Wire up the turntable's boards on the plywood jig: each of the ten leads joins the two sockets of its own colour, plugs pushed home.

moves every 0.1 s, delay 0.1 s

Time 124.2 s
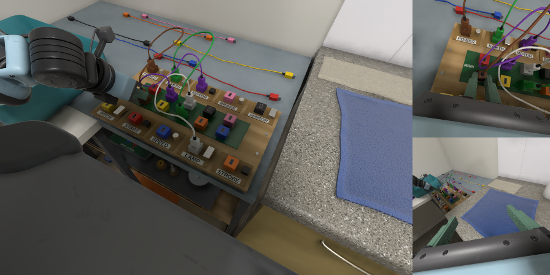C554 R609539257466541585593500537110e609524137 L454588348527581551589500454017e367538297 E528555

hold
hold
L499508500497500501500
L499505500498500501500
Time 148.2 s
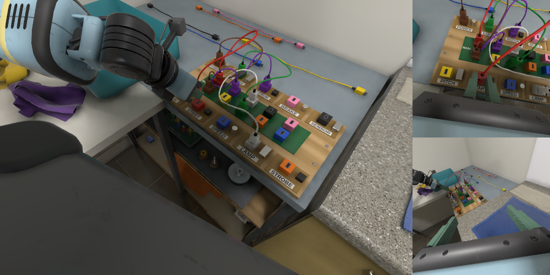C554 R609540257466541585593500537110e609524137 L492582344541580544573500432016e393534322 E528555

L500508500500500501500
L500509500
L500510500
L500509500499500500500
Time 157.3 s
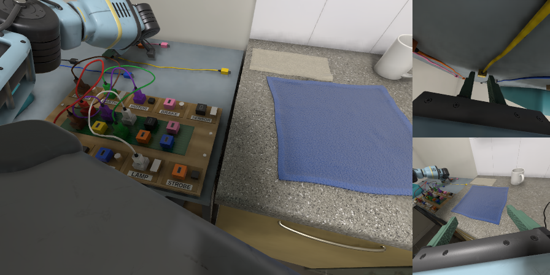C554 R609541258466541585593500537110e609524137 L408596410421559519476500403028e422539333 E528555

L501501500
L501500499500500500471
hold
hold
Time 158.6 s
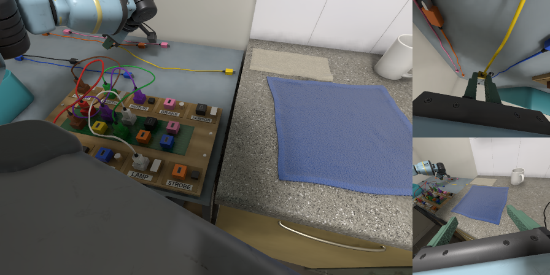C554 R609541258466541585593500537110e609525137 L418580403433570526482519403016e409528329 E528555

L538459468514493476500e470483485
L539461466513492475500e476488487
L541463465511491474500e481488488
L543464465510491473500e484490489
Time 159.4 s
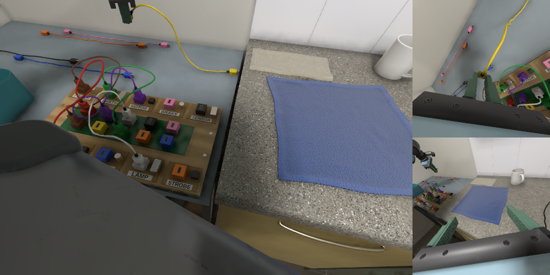C554 R609541258466541585593500537110e609525137 L454548373487590542534544417016e394518320 E528555

L545471464502491476500e503490499
L542475467501493481500
L532482475500496489500
L520491484500499495500
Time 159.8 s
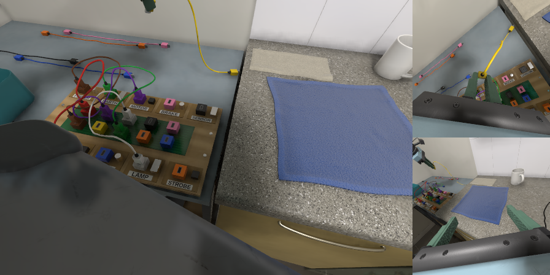C554 R609541258466541585593500537110e609525137 L471537360507590544553534423016e397514320 E528555

L510496492
hold
hold
hold
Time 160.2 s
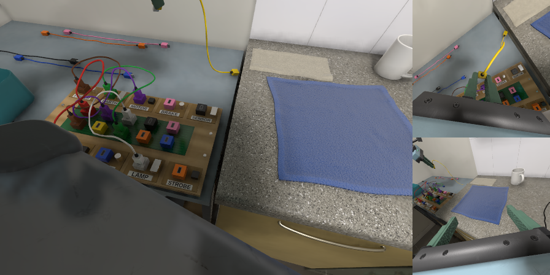C554 R609541258466541585593500537110e609525137 L473536358508589544554533423016e398513321 E528555

B500500501
B500500507
B500500519
B499500534
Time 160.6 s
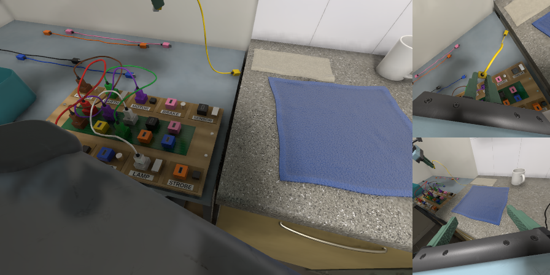C554 R609541258466541585593500537110e609525136 L473536358508589544554533423016e399513321 E528555

B499500547
L500500500 B499500558
B500499566
B500499572
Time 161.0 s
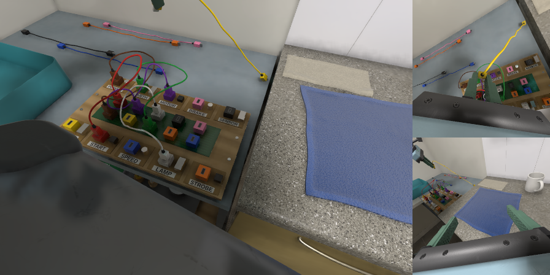C554 R609541258466541585593500538110e607525134 L473536358508589544554533423016e401513323 E528555

B499500573
B499500572
B499500566
B499500558
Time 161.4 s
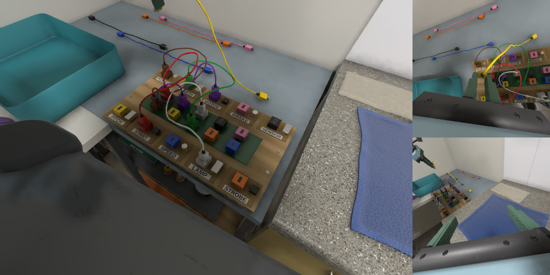C554 R609541258466541585593500537110e609525137 L474536358509589544554533422016e398513321 E528555

B500500548
B500500535
B500500520
hold
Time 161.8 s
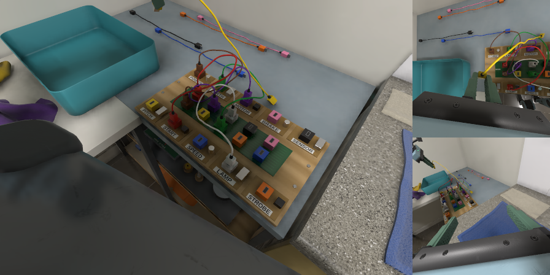C554 R609541258466541585593500537110e609525137 L474536358509589544554533422016e398513321 E528555

hold
hold
hold
hold
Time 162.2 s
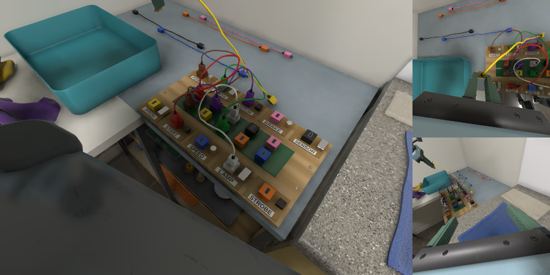C554 R609541258466541585593500537110e609525137 L473536358508589544554533422016e398513321 E528555

L502496495
L506494489
L516498477500499497500
L524506467500497492500
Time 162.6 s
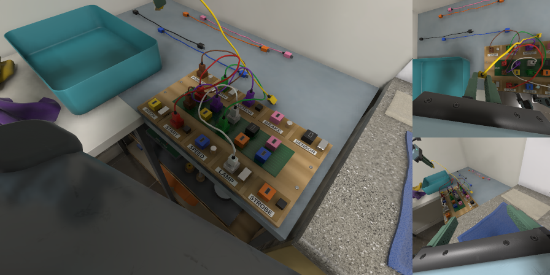C554 R609541258466541585593500537110e609525137 L475535355509589544554533423016e399512321 E528555

L528522465500496488500
L528539470499496486500e501511504
L525550478498495485500e499518505
L521555484497495484500e496526505
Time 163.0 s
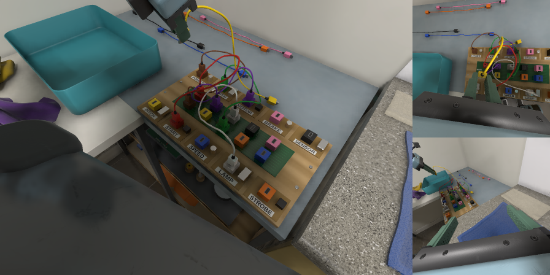C554 R609541258466541585593500537110e609525137 L488549340523586545566521427016e401516323 E528555

L518557488497496484500e494530504
L515555492497496485500e494530503
L511544495497497489500e495524502
L507534497498498493500e497517502
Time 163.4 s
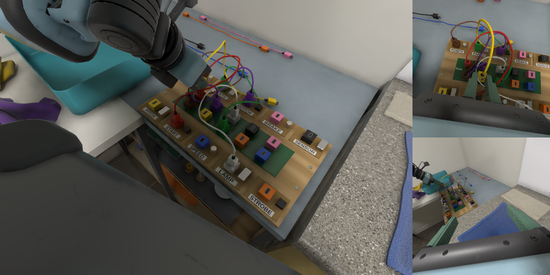C554 R609541258466541585593500537110e609525137 L495572336537582543573504431016e400528325 E528555

L504525499499499496500
L501518500
L500513500500500499500
L500510500
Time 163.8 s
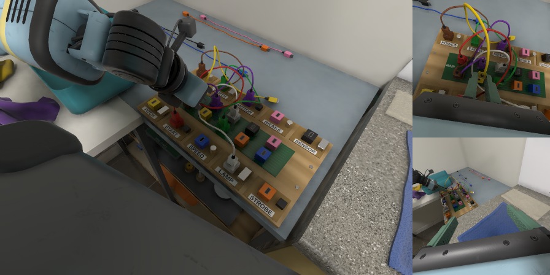C554 R609540257466541585593500537110e609524137 L496579336540581543573500432016e399531325 E528555

L500505500
hold
L500500500
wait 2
L500502500
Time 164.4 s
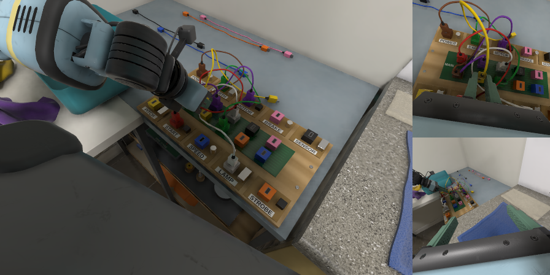C554 R609540257466541585593500537110e609524137 L496581336540581543573500432016e399533325 E528555

L501505500499499500500
L501508500
L500509500
L500509500499500500500
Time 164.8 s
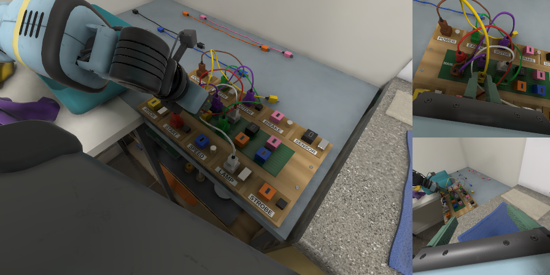C554 R609540257466541585593500537110e609524137 L496584336539581543574500433016e399534325 E528555

L500509500
L500510500499500501500
L500514500498500502500
L500517500
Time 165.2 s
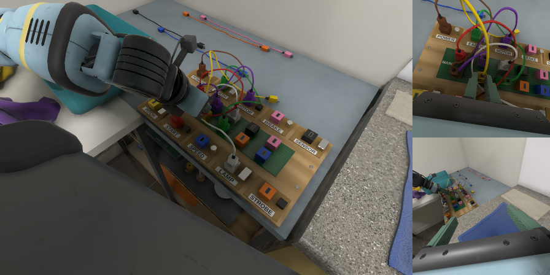C554 R609540258466541585593500537110e609525137 L496586336540581543574500433016e400535326 E528555

L500520500
L501517500497500502500
hold
hold
hold
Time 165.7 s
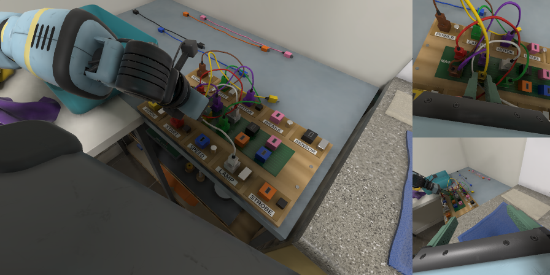C554 R609540258466541585593500537110e609525137 L496588336539581543574500433016e400536326 E528555

L500509500498500501500
L500505500499500500500
L501503500
L501502500499501501512
L501501500
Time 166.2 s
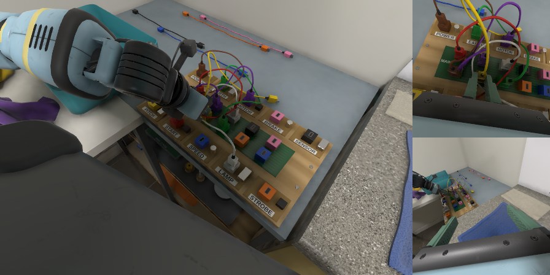C554 R609540257466541585593500537110e609524137 L496588336539582542574499433025e400536326 E528555

L500500500500500500500
hold
L500498500
L500486500498500503500e503487501
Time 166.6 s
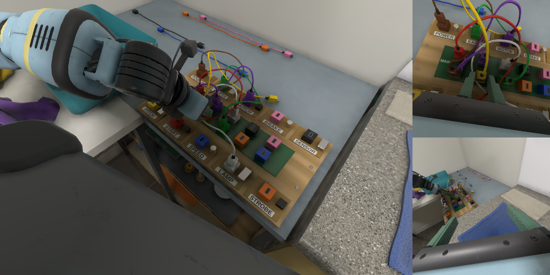C554 R609540257466541585593500537110e609524137 L496588336539582542574499433028e399536326 E528555

L501471501495499505500e509476502
Re500501500 L503455503490496509500e517469505
L504446502486491512500e528465507
L506440502484483512500
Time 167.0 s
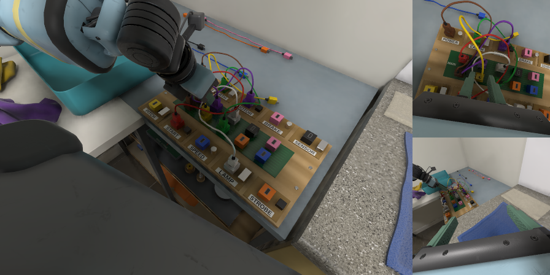C554 R609541258466541585593500537110e609524137 L497571336527591532578499438028e407524327 E528555

L509441503483476511500
L513444504482473510500
L518447506481472508500e549468499
L524452509484472505500e549471496
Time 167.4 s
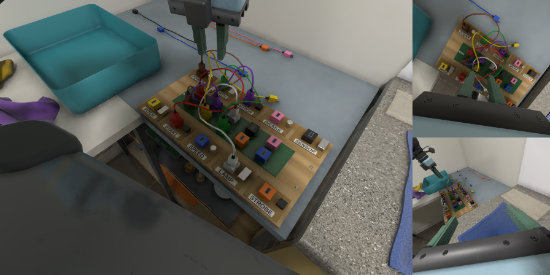C554 R609540258466541585593500537110e609524137 L503546338504599512596499472028e426510329 E528555

L530458512488472503519e550476493
L538472515490471501500e553486492
L545486519492471499500e556494491
L546505520491472498500e553504492
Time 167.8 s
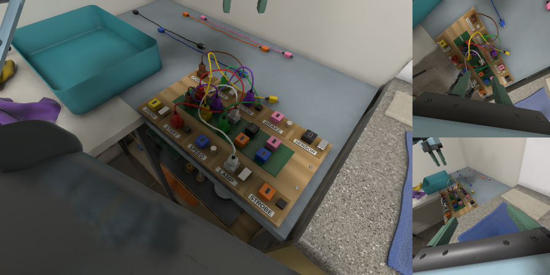C554 R609541258466541585593500537110e609525137 L516533344500600497600500508047e443503326 E528555

L543523519486472495500
L537539517483471492500
L531547515482471490500
L525552512483472488500
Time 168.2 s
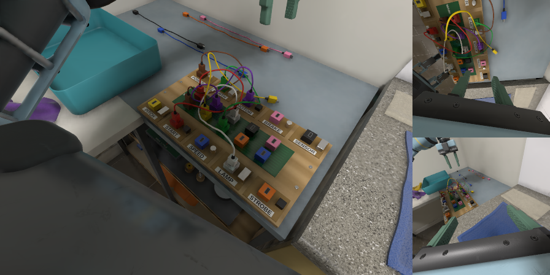C554 R609541258466541585593500537110e609525137 L535546351515595475585500553047e464514326 E528555

L520555510484472486500e476541518
L514556508486473484500e465542519
L510556506487475483500e459545516
L507548504490481485500
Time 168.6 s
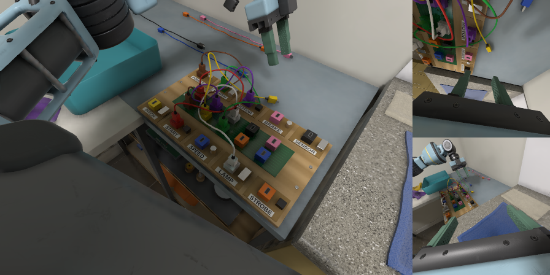C554 R609541258466541585593500537110e609525137 L542569355546582467558500581047e452532332 E528555

L504540503493489489500
L502529501496495492500
L500523501498499495500
L500517501499500498500
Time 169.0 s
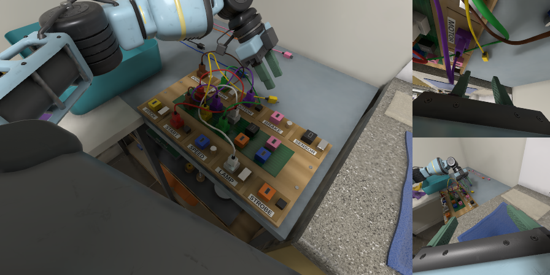C554 R609541258466541585593500537110e609525137 L543583355559573466549500587047e446543333 E528555

L500513500499500499500
L500508500
L500503500500500499500
L500500500
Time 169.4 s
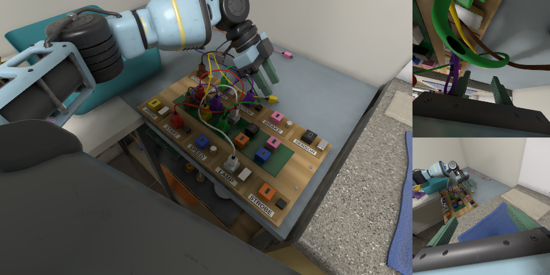C554 R609541258466541585593500537110e609525137 L543587355560572466549500587047e446546333 E528555

hold
hold
L500498499500498501500
L500496499501495502500
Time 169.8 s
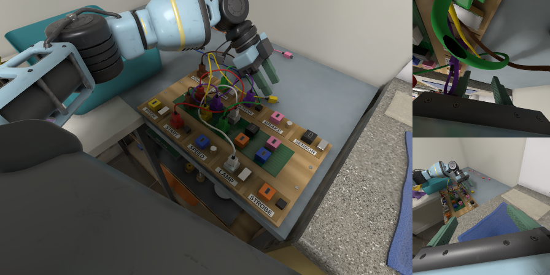C554 R609541258466541585593500537110e609525137 L543587355560572466548501588047e445546333 E528555

L500494499502488504500
L500495500502479507500e484479502
L499497501502473508500
L498500501502472507500
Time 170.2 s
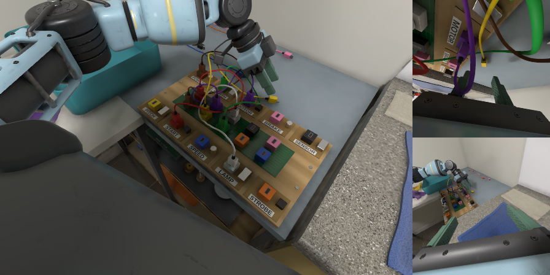C554 R609541258466541585593500537110e609525137 L543584355560579485523501597047e440538334 E528555

L498503500502478505500
L498505499501486502500
L499505499500493501500
hold
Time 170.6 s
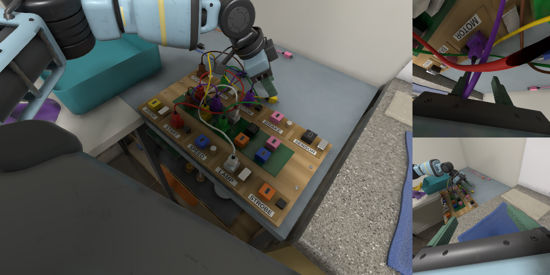C554 R609541258466541585593500537110e609525137 L542586355558582500500501600047e437533334 E528555

hold
hold
L502505500500500501487
L504510500500500502500
L507515500500500503500
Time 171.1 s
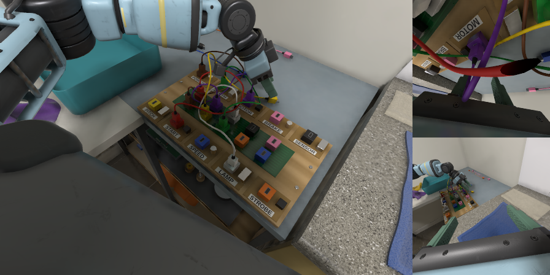C554 R609541258466541585593500537110e609525137 L543588355557582500500500600035e439534334 E528555

L508518500500500504500
L507519499
L504515500501500501500e509503500
L502510500
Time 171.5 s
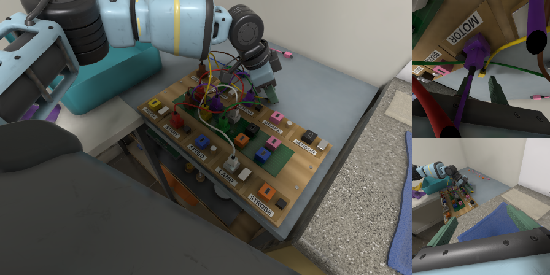C554 R609541258466541585593500537110e609525137 L545594355553585500500501600034e443536334 E528555

L501506500
L500503500
hold
L500500500500500500465
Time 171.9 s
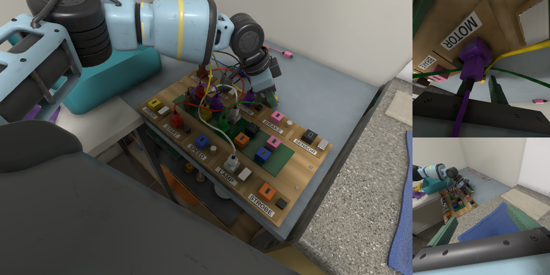C554 R609541258466541585593500537110e609525137 L546597355553585500500500600034e444537334 E528555

hold
hold
hold
hold
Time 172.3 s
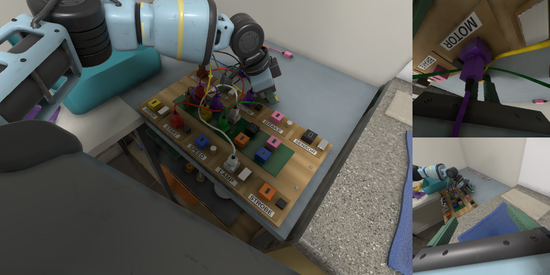C554 R609541258466541585593500537110e609525137 L546597355553585500500500600011e444537334 E528555

hold
L499485500501500501500
L498468500503501503500
L497451499507503507500
Re500499500 L494442496510504511500e509456493
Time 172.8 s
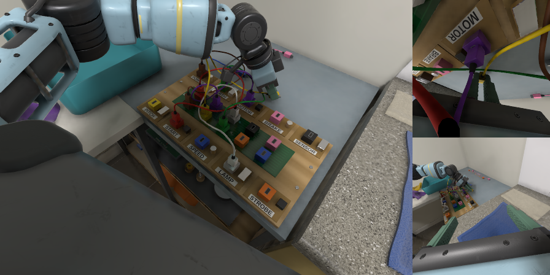C554 R609541258466541585593500537110e609525137 L545590355552586502500498600011e444533333 E528555

L490437493512505514500e511449490
L484438491512506517500e509452487
L475444485512507518500e501457486
L466449481512507518500e494459485
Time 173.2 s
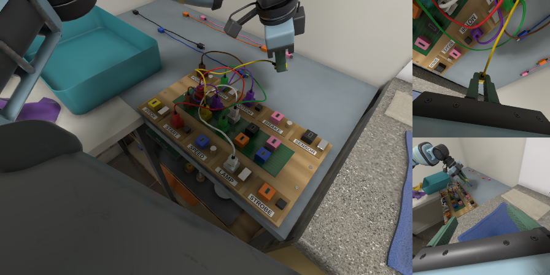C554 R609541258466541585593500537110e609524137 L540562351532594514512481597011e447509328 E528555

L456459476511507519500e485463485
L448470474510508520500e478468486
L441480475509508520500
L436487477509507521500
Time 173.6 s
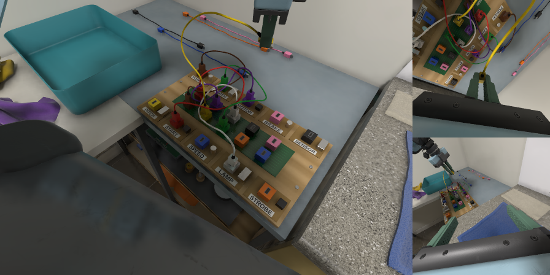C554 R609541258466541585593500538110e609524137 L520545341508596528530471591011e438495322 E528555

L433492483508507522500
L431495490507507522500e466490491
L430502500505507522500e464497493
L433510509504506523500e466503496
